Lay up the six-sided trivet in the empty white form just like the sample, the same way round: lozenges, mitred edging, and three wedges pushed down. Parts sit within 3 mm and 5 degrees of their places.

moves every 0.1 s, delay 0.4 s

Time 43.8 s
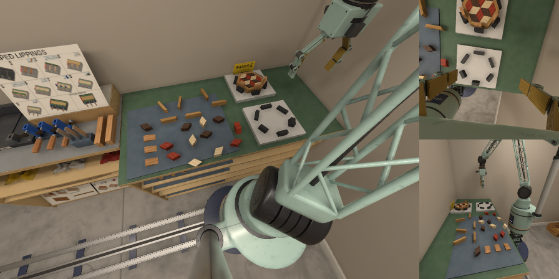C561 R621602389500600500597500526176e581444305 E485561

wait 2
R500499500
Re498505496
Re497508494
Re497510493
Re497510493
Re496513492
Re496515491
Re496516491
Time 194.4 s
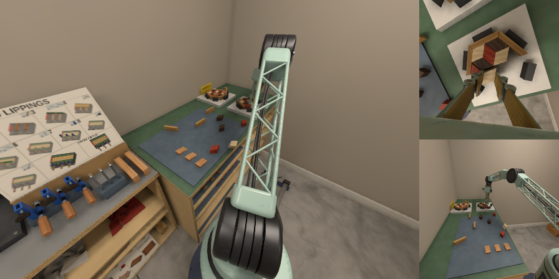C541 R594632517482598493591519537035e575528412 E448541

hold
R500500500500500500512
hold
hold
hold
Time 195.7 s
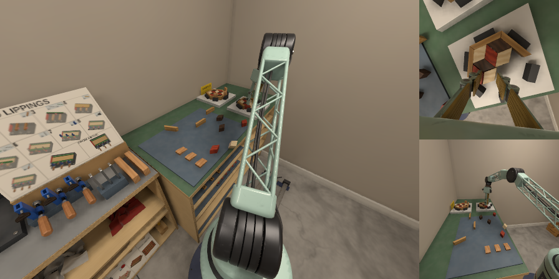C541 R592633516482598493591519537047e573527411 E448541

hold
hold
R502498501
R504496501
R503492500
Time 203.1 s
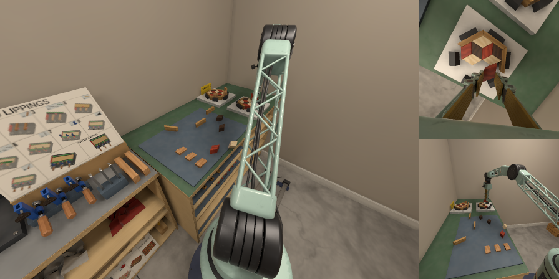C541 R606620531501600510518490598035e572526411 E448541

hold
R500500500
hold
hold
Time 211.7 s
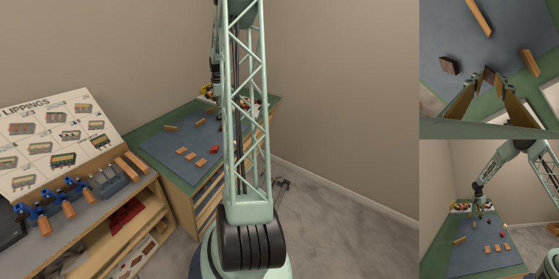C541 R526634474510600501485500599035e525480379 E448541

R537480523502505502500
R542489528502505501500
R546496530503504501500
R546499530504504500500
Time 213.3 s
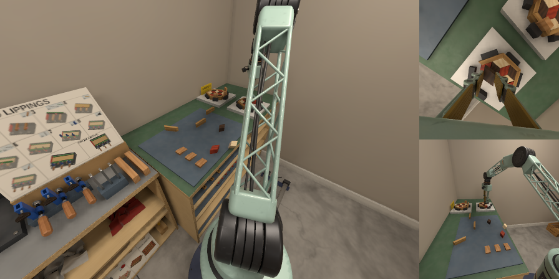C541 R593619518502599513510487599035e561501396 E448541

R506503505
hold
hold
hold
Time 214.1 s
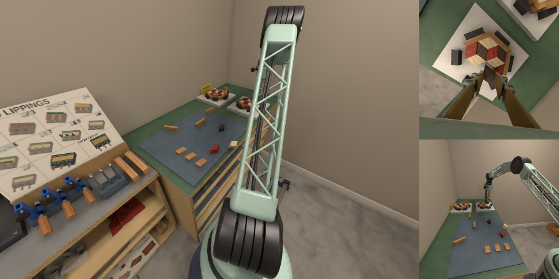C541 R603621525502599516514483598035e569509401 E448541

R500517500
R500518500
R499515501
R497510502
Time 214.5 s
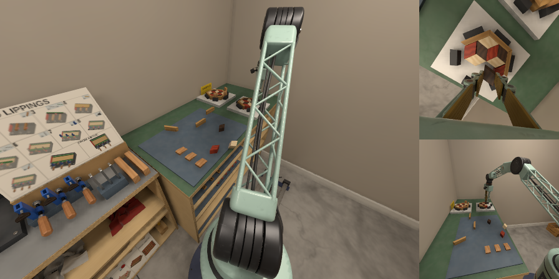C541 R603625525503599516515484598035e569511402 E448541

R496506503
R497503503
R498501502
R499501501
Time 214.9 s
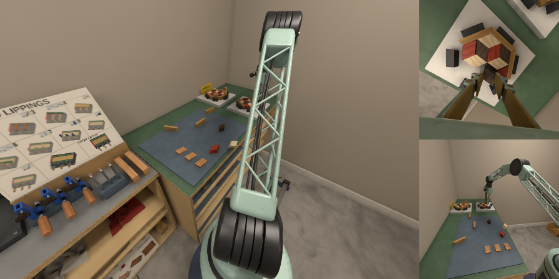C541 R602632526502599516515484598035e569513403 E448541

hold
R500500500
hold
R500500500500500500512
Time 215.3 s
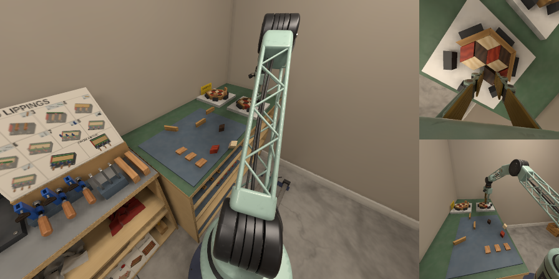C541 R602632526503599516515484598035e569514404 E448541

R500500500
hold
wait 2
R501500502
R501500504
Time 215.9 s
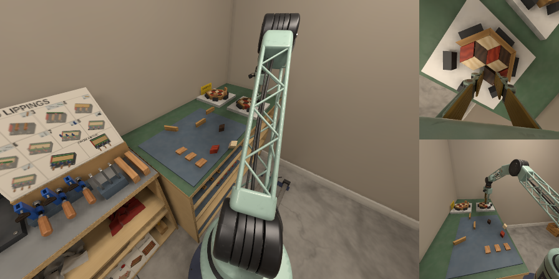C541 R602632526503599516515483598047e569514404 E448541

R500500506
R499500507
R499501505
hold
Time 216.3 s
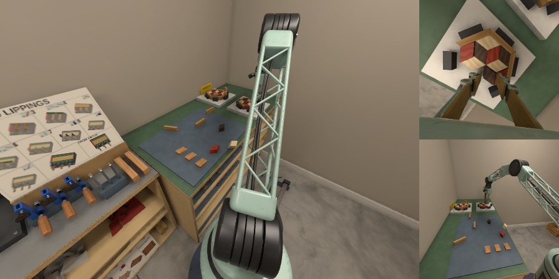C541 R602632527503599516515483598047e569515405 E448541

hold
R500499498
R500497497
R500492497
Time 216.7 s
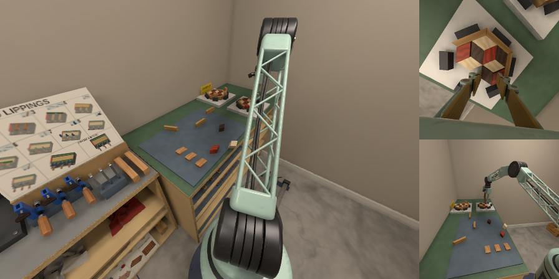C541 R601632529503599516514484598048e569517406 E448541

R499488497
R495483491
R489482482499499500500
R481487469498498500500
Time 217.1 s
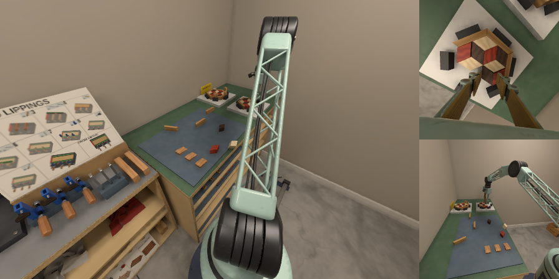C541 R601631528503599516514483598047e568515405 E448541

R474494459498497499500
R471497454498497499500
R471497453497497499500
R472499454496497500500
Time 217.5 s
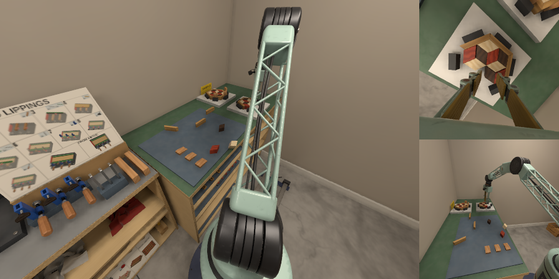C541 R597624520502599516513484598047e565504398 E448541

R471499453496497500500
R471500454496497500500
R470500454495497500500
R472500454495497500500
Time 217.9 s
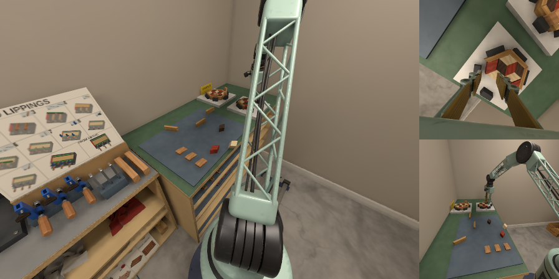C541 R586624502504599516509484598047e557487384 E448541

R472499454496497500500
R471500455496497500500
R471500455495497500500
R471500455495497501500
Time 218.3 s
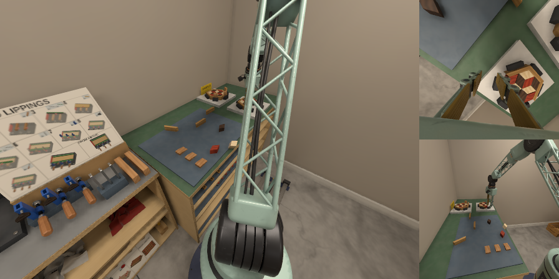C541 R573623481505599514504486599047e550475371 E448541

R471499455496497501500
R472500454496497500500
R471500454495497500500
R471500455495497500500
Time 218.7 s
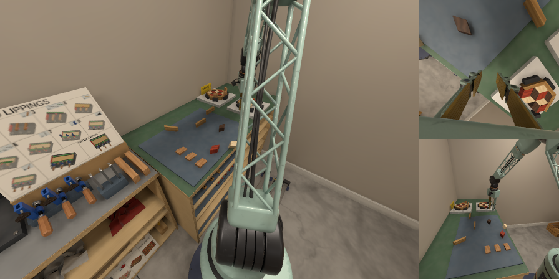C541 R561623461506599511499489599047e543465358 E448541

R471500455496497501500
R471500454496497501500
R472499455496497501500
R471500455496497500500
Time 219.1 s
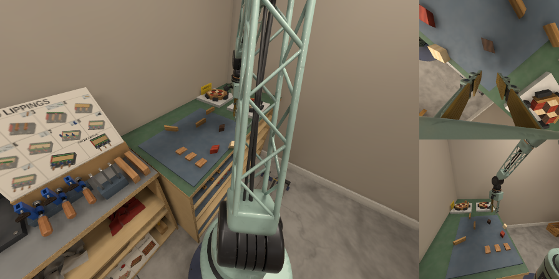C541 R547623438507599509494492599047e536458345 E448541

R472500455496497500500
R471501455495497501500
R472502455495497501500
R473504458496497501500
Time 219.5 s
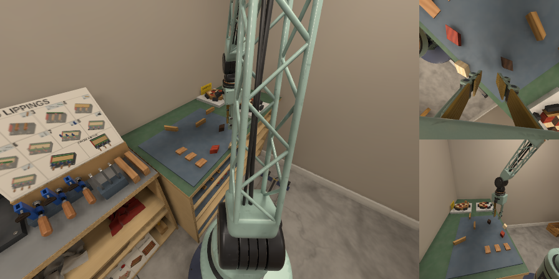C541 R536623420507600507490494599047e530452332 E448541

R476504464496498501500
R484506475
R491506486497499502500
R496504495
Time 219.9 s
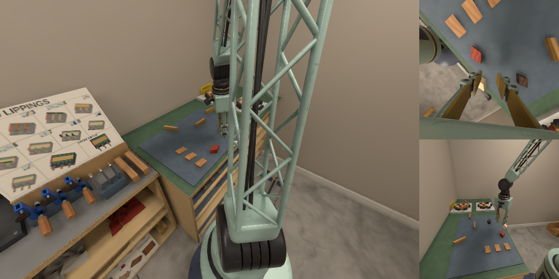C541 R522624397508600504484497599047e525448320 E448541

hold
hold
hold
hold
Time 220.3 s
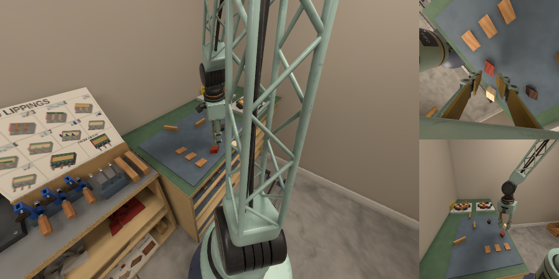C541 R517626389508600502483499598047e524448318 E448541

hold
hold
R500500501
hold
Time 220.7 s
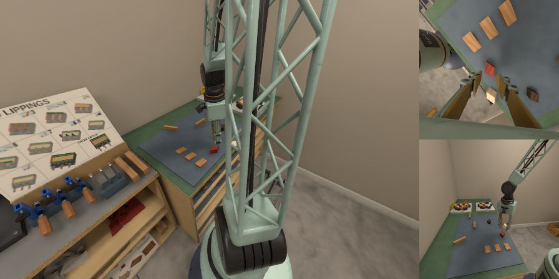C541 R517627390507600501483500599047e524448318 E448541

hold
hold
R501505501
R501510502
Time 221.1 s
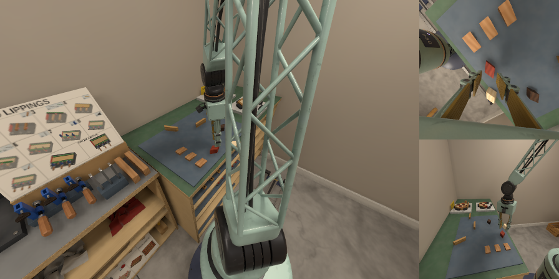C541 R517627390507600501483500599047e524448319 E448541

R501515502500500499500
R501516500
R500516500
R500513499
R500508500
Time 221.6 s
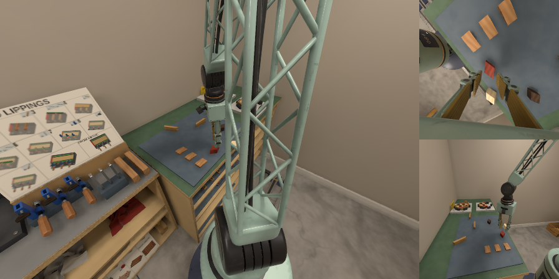C541 R517630390507600501483500599047e523449323 E448541

R500504500
R500501500
hold
hold
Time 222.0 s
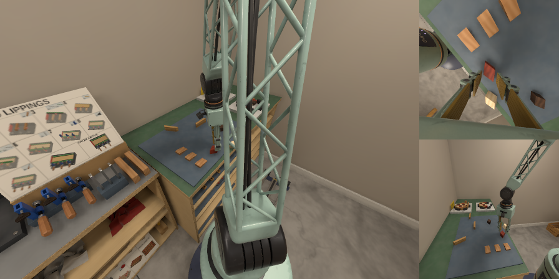C541 R518636390508600501483500599047e522451329 E448541

R500500500500500500483
hold
hold
hold
hold
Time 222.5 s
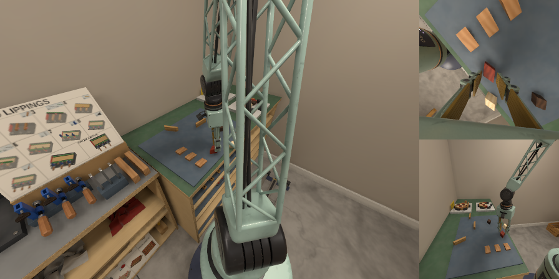C541 R518637390508600501483500599047e522451329 E448541

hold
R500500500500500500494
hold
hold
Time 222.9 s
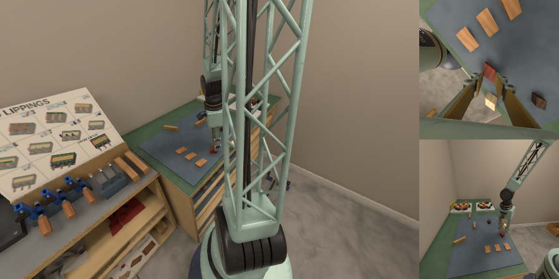C541 R518637390508600501483500599035e522451329 E448541

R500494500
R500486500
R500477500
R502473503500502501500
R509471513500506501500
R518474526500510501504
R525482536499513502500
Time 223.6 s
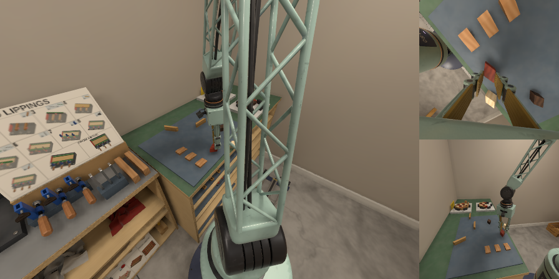C541 R518631390507600502483500599036e523449323 E448541

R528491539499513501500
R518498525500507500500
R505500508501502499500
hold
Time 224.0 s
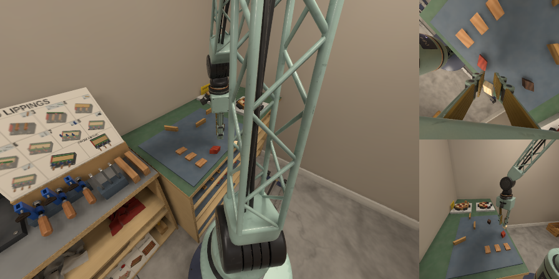C541 R526619403504600500499500600030e528448320 E448541

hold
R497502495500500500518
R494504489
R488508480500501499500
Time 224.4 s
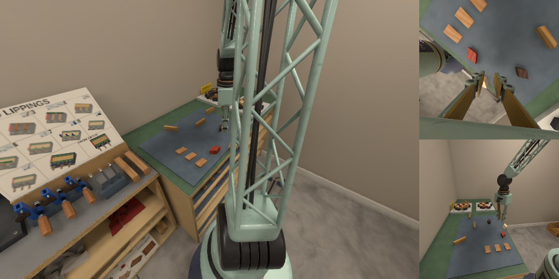C541 R529619407504600500503500600030e529450325 E448541

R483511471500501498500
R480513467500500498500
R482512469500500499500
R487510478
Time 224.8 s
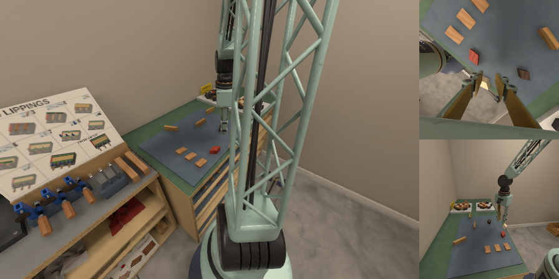C541 R525621400505600500504500600048e528449322 E448541

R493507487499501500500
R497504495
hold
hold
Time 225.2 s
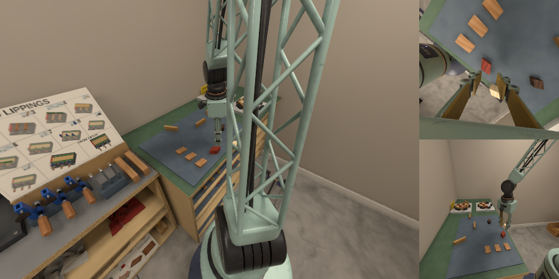C541 R518626388508600501504498600048e524448318 E448541

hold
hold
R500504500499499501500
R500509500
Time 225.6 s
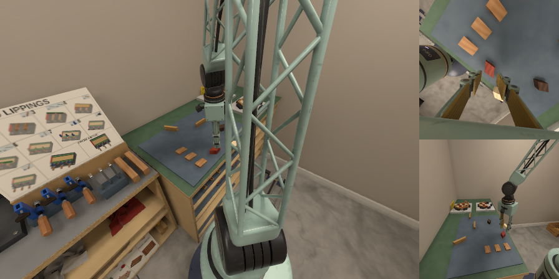C541 R518627388508600500505499600048e524448318 E448541

R501515501
R500517500
R500516500
R500512500
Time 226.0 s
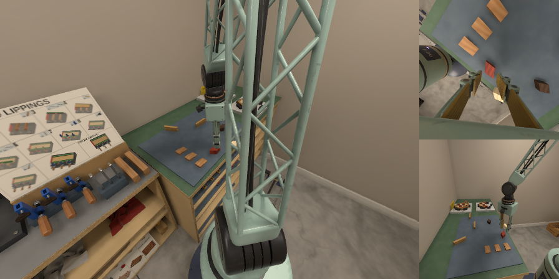C541 R518630388507600499504501600048e524448320 E448541

R500508500
R500505500
hold
R500500500
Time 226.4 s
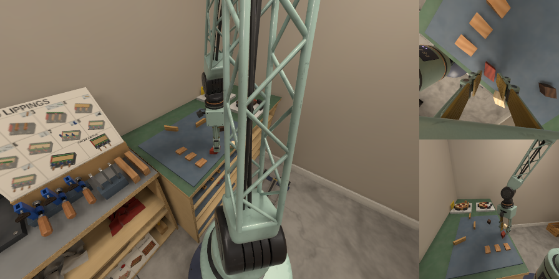C541 R518636388507600499504501600048e523451327 E448541

R500500500500500500482
R500500500
hold
hold
hold
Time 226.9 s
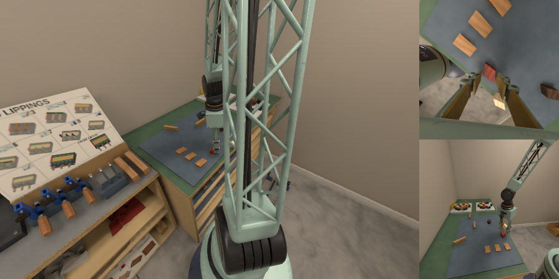C541 R518637388507600499504500600048e522451329 E448541

hold
R500500500500500500494
hold
hold
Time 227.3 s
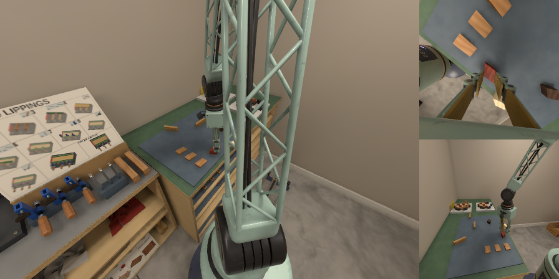C541 R518637388507600499504501600035e522451329 E448541

R500493500
R500486500
R500477500
R502472503500502500500
R510471514500505501500
R518475527499508501500
R525483538499511501500
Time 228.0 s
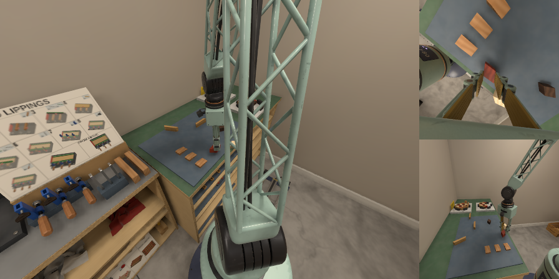C541 R518629388507600500504500600035e524449322 E448541

R529491544500512501500
R532497546501511500500
R532499545501511500500
R531500545501512499500
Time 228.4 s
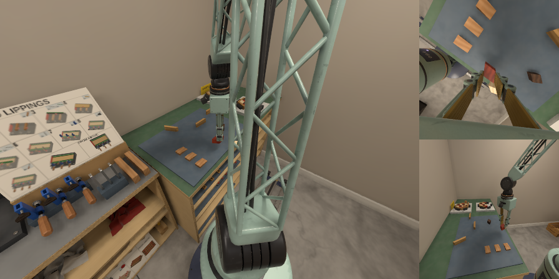C541 R526619401503600498518501598035e528448320 E448541

R532501547502512499500
R531501546502511500500
R532501545502511500500
R531502546501511500500
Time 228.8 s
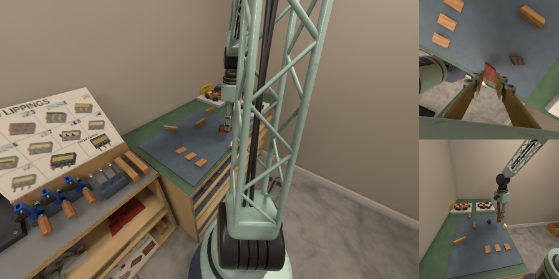C541 R540618420501600496535503594035e534453335 E448541

R531502546501511500500
R532502546501512500500
R532501545502512500500
R531501546502511500500
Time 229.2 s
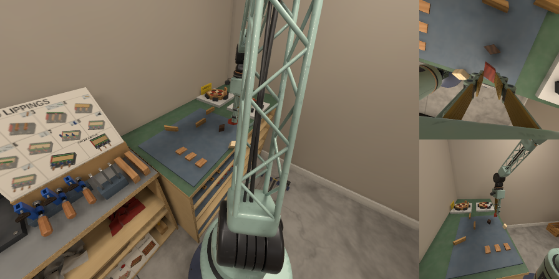C541 R552618438498600496548504588035e541461350 E448541

R531501546501511500500
R531502546501511501500
R531502546501511501500
R531502545501511500500
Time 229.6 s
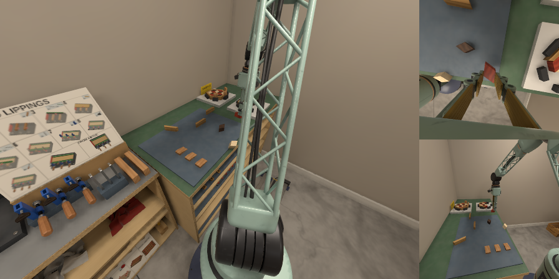C541 R565618458496600496563506578035e549470364 E448541

R531502546501512500500
R531502546501512500500
R531503546501511501500
R531504546501511501500
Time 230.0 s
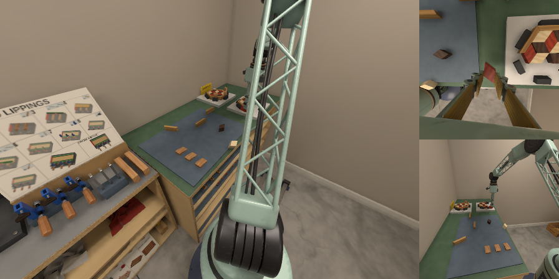C541 R580618481493600494576509564035e558483379 E448541

R531504545501511501500
R529505542501511500500
R526506537501510500500
R518508527501507500500
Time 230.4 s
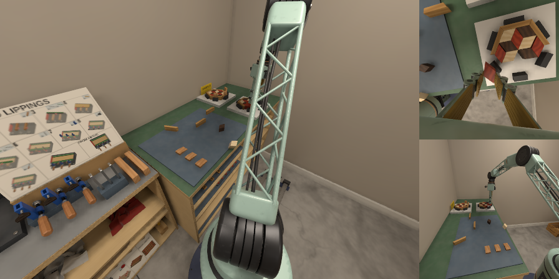C541 R592618498491599494585511552035e567501395 E448541

R510508516501504500500
R504505508
hold
hold
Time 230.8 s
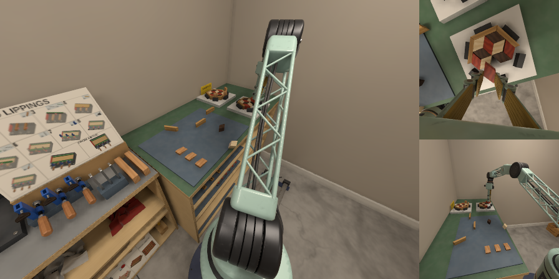C541 R603620514489599494591513539035e575522407 E448541

hold
hold
R500504500
R501509501
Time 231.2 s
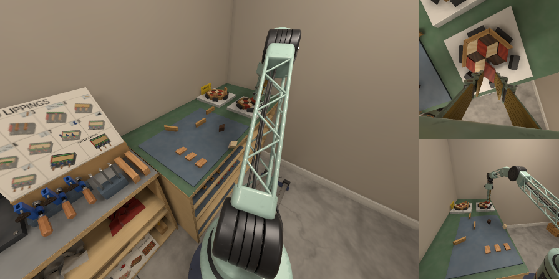C541 R604621516489599495592512538035e576524408 E448541

R501515501
R501517501
R500517501501501500500
R499514500
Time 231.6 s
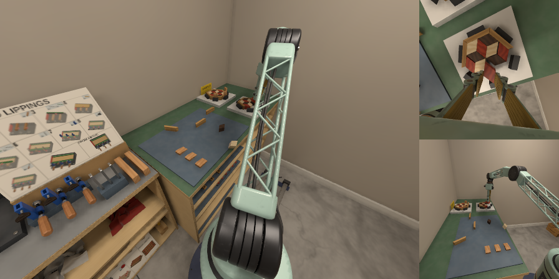C541 R604623516489599495592512538035e576524409 E448541

R498509501
R497505503
R496503503
R497502502
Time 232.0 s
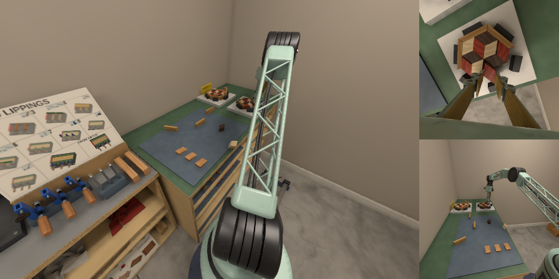C541 R604631516489599496592512537035e577526410 E448541

R498501501
hold
hold
hold
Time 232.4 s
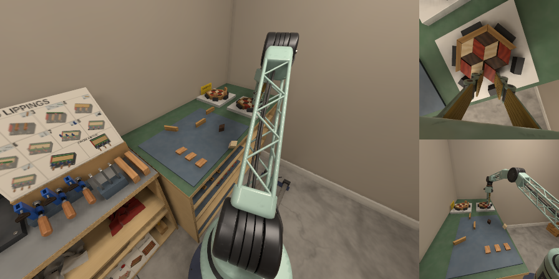C541 R603632517489599496592512537035e576527410 E448541

R500501500500500501512
hold
R500501500500500500500
hold
R499500499
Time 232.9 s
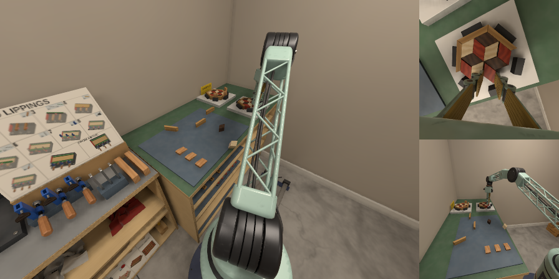C541 R602632517489599496592512537035e576527410 E448541

R499500496
R497500497
R494500500
R493500502
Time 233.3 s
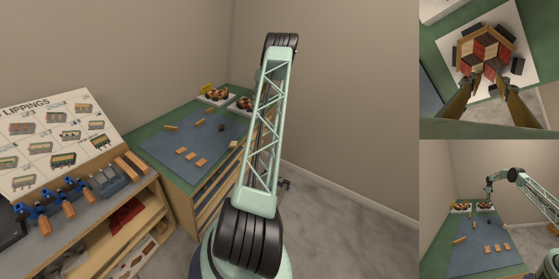C541 R602632517489599496592512537047e576527410 E448541

R496500501
hold
hold
R502499501
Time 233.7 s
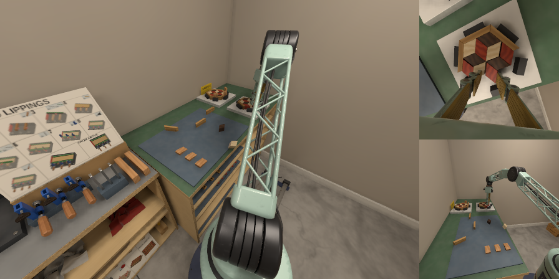C541 R600632516489599496592512537047e575525410 E448541

R504497501
R503491501
R500486499
R492483492500501500500
R483484483500503499500
